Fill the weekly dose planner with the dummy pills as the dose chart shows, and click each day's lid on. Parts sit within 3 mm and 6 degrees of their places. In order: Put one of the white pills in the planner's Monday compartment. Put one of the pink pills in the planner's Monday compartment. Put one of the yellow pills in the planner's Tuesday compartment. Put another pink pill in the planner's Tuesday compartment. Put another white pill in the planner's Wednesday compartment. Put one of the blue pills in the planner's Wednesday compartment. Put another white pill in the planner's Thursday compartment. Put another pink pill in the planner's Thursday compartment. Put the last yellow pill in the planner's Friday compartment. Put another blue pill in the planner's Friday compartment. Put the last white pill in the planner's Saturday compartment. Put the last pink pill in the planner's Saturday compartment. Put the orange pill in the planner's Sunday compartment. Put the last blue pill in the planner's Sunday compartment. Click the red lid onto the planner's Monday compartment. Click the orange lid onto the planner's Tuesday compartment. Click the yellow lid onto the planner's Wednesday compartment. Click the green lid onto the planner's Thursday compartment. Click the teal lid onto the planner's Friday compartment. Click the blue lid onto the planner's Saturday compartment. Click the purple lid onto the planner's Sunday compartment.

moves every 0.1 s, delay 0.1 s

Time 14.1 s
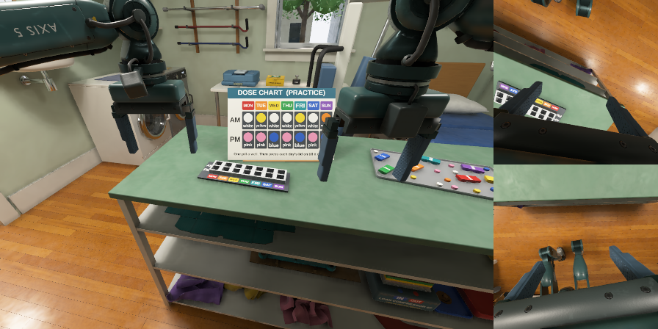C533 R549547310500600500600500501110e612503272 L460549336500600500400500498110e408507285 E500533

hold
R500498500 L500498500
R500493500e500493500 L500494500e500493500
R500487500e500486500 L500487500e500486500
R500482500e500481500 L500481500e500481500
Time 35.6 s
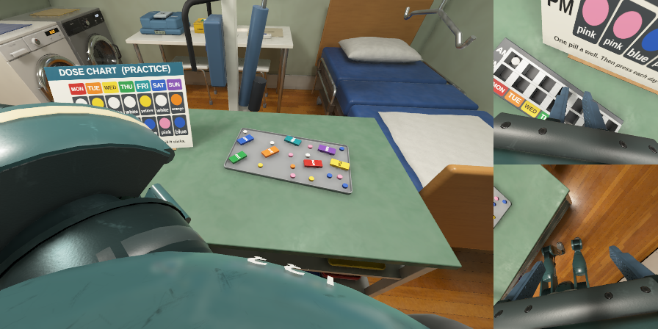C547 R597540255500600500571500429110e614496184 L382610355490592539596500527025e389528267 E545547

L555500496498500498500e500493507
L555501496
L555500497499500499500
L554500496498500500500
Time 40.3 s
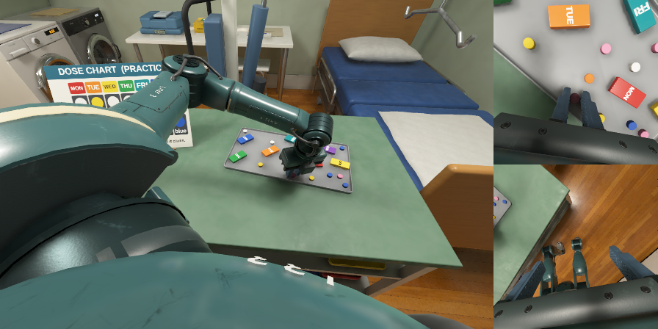C547 R597540255500600500571500429110e614496184 L538620352493596526596500526016e471545347 E545547

L500500500500500500496
hold
L500498500500500500496
L500488500500500500505
L498478500
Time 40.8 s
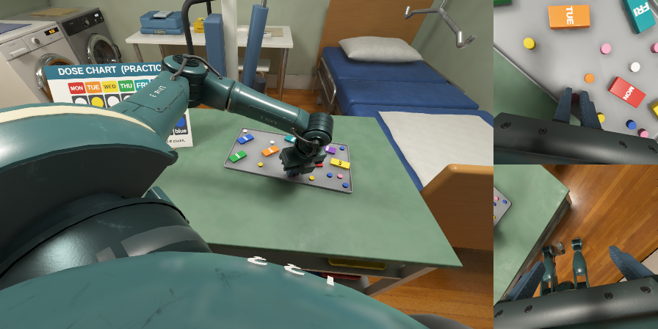C547 R597540255500600500571500429110e614496184 L538618352493596526596500526015e471544347 E545547

L488476500
L475479500499499500500e474485501
L462488500e463488499
L453496500498498500500e454497495
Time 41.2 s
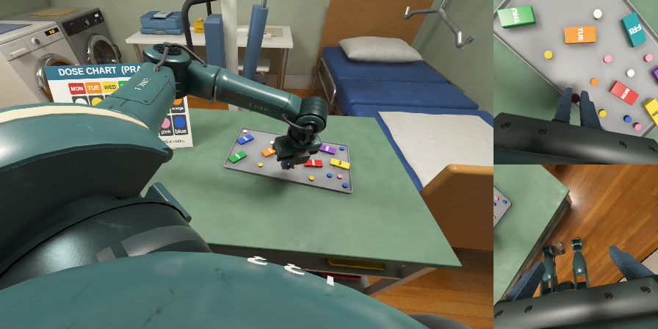C547 R597540255500600500571500430110e614496184 L528610352493597525596500527015e460539348 E545547

L448500500498498500500e448500491
L447500501499498500500e446497487
L447501500499498500500
L447500500498498500500
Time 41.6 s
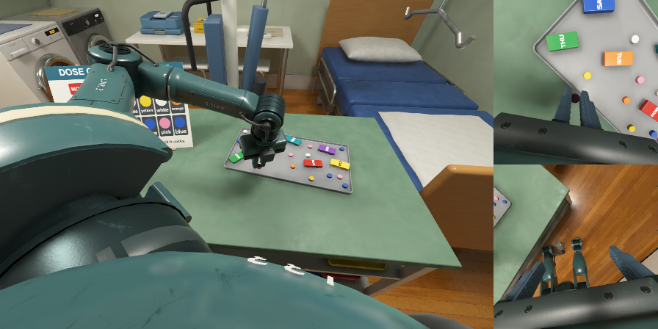C547 R597540255500600500571500429110e614496184 L505610351493597523595500530015e436539342 E545547

L446500501498498500500
L446500501499498500500
L447500500499498500500
L447500500499498500500
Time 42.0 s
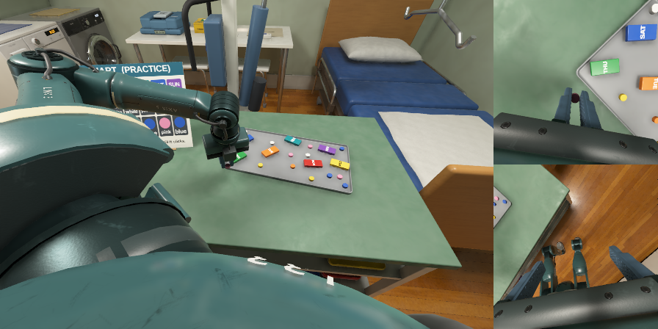C547 R597540255500600500571500429110e614496184 L482610351493598520594500533015e414538328 E545547

L447500501499498500500
L447500501498498500500e465497456
L447500501498497500500e469498454
L447500501e475497454
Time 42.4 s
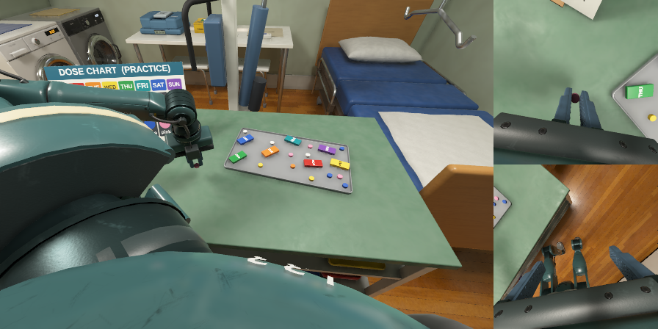C547 R597540255500600500571500429110e614496184 L458610351493598518593500536015e398536308 E545547

L447500500499498500500e480496455
L446501500499498500500
L446500501499498500500
L447500501499498500500
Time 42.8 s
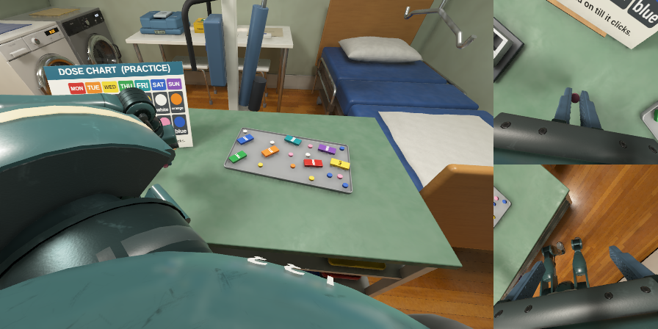C547 R597540255500600500571500429110e614496184 L435610351493599516592500539015e391533289 E545547

L447500501499497500500e494497470
L446500501499497500500e496499474
L446500501499498500500e497499477
L447500501499498500500e498499482
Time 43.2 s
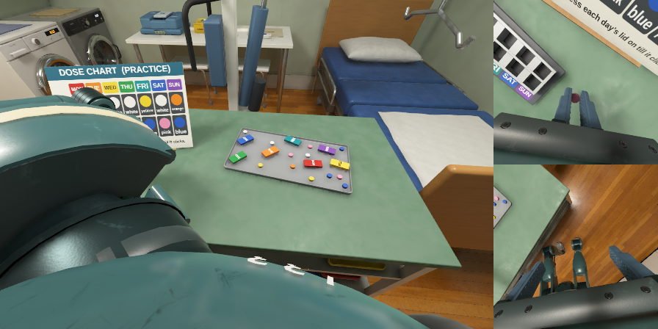C547 R597540255500600500571500429110e614496184 L411610351494599514591500542015e389532277 E545547

L447499501499498500500e499500487
L446500500499498500500e500500493
L446500500499498500500e500503496
L446499501499498500500e499506499
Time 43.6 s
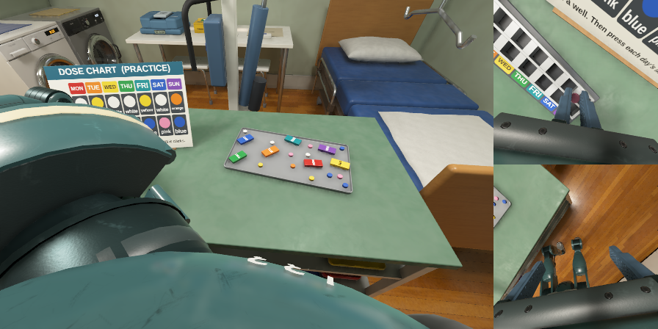C547 R597539255500600500571500429110e614496184 L388609351494599512589500545015e389532273 E545547

L447500501499498500500e500507504
L447501500499498500500e500506509
L446501500498498500500e500508513
L447499501499498500500e502508517
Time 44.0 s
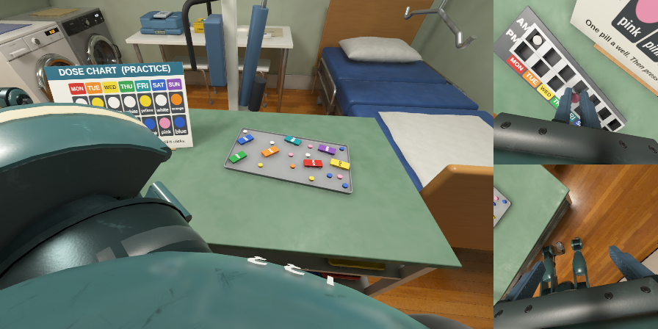C547 R597540255500600500571500429110e614496184 L365610351495599509588499548015e389536277 E545547

L450503501499498500500e503511522
L454506501499498501500e504513527
L464510501499499501500
L475513500
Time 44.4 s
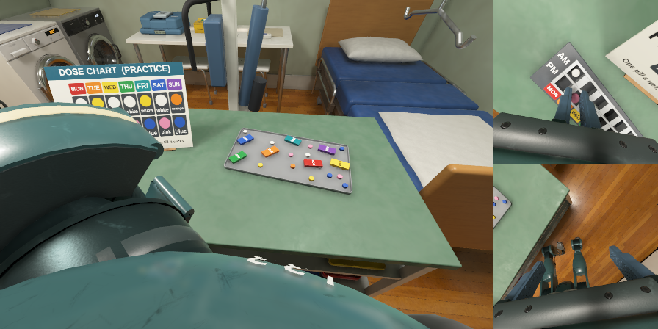C547 R597540255500600500571500429110e614496184 L345613350496600508587499550015e391542287 E545547

L488509500
hold
hold
L500500500500499500500
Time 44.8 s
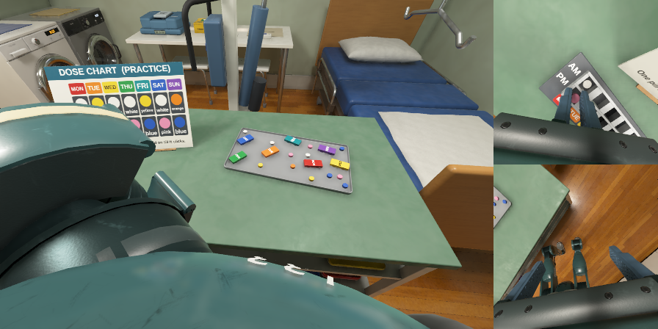C547 R597540255500600500571500429110e614496184 L342615350495600508587500550015e392543290 E545547

hold
L500501501
L499502501500499499500
L499503500
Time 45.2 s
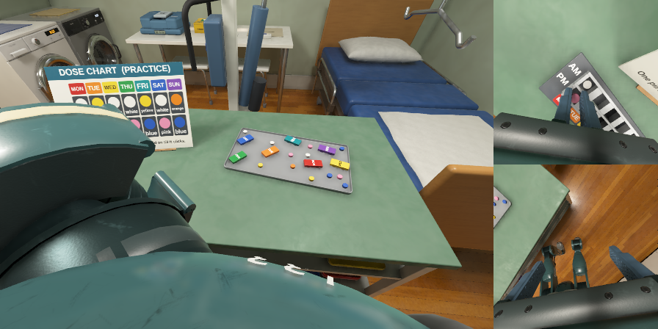C547 R597540255500600500571500429110e614496184 L342615351496600508586499551015e392544291 E545547

hold
L500501500500500500510
hold
hold
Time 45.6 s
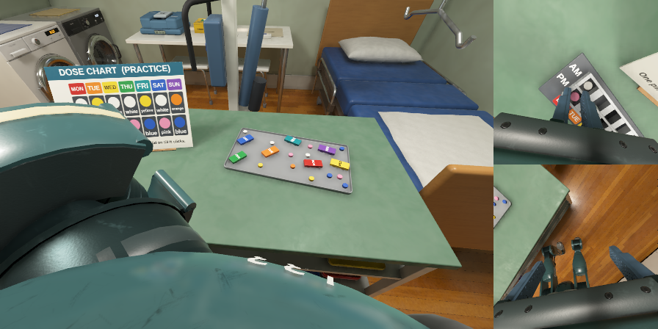C547 R597540255500600500571500429110e614496184 L342616351496600508586499551025e392544291 E545547

hold
L505496500
L513489500
L523486500
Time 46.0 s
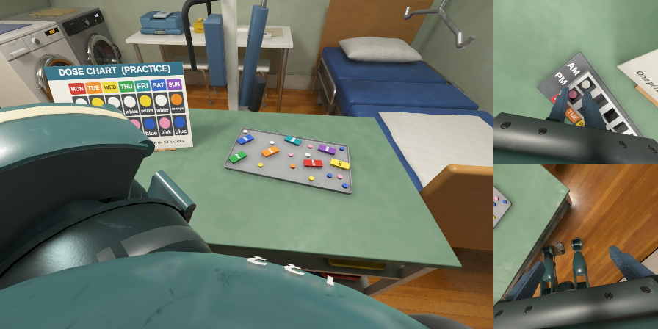C547 R597540255500600500571500429110e614496184 L345614351496600508586499551025e391542289 E545547

L535488501501500501500
L545493501
L552497501501500500500e497490478
L555499502502500500500e498494484
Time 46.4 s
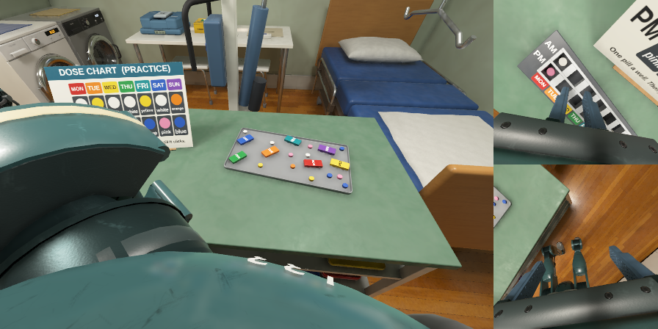C547 R597540255500600500571500429110e614496184 L363610351494599509586500551025e389536278 E545547

L556500502e499494490
L556501501501501500500
L556501501501501500500
L556500501501500500500
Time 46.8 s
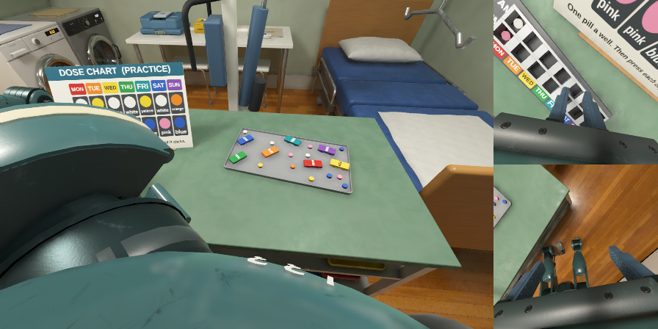C547 R597540255500600500571500429110e614497184 L387610352493599511586500551025e389532275 E545547

L556500502501500500500e501497509
L555500502501500500500e501501512
L555500501501500500500e501502514
L556500501501500500500
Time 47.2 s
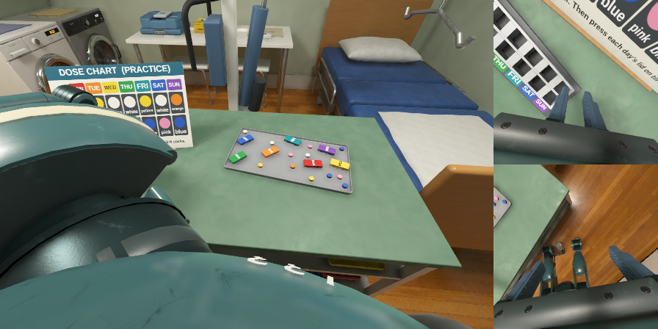C547 R597540255500600500571500430110e614497184 L411610353492599513586500551025e390532280 E545547

L556501501501500500500
L555500502501500500500
L555500502501500500500e508505533
L555500501501500500500e511509536
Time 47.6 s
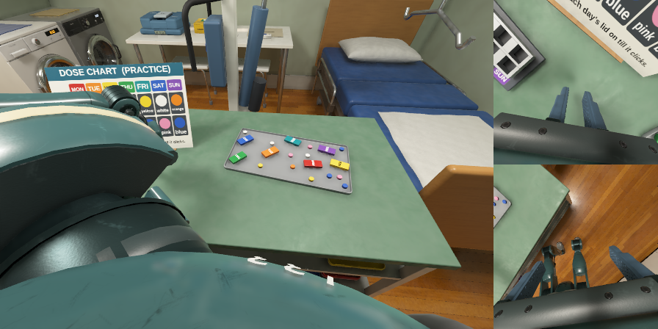C547 R597540255500600500571500429110e614497184 L435610354491598515586500551025e392533293 E545547

L555500501502500501500
L555500501
L555501501501500500500
L555500502501500500500
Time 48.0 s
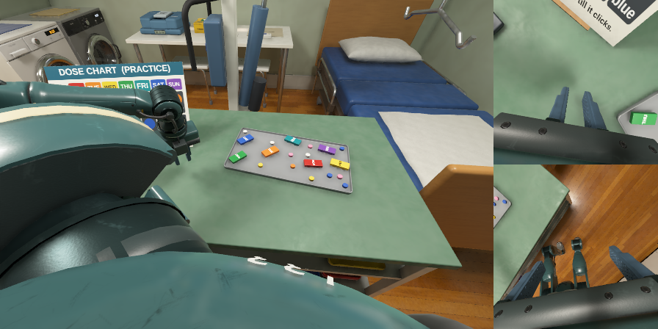C547 R597540255500600500571500429110e614496184 L459610355490598518586500551025e401535312 E545547

L555500501501500501500
L555500501
L555500502501500500500
L555500502502500500500
